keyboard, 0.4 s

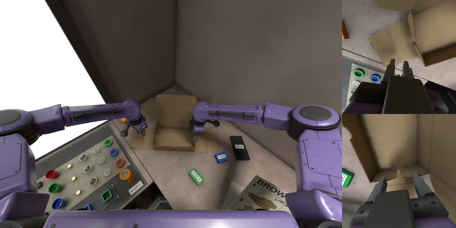R 140 654 371, 0 100 2, 3 -2 100, 72. L -169 631 360, 2 100 0, 81 -2 -58, 24. Base. Head 0 52. Camera 736, 0 79 62, 100 0 0

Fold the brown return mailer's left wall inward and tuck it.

L> a34 f11 w13 k1 q16 l4 z10
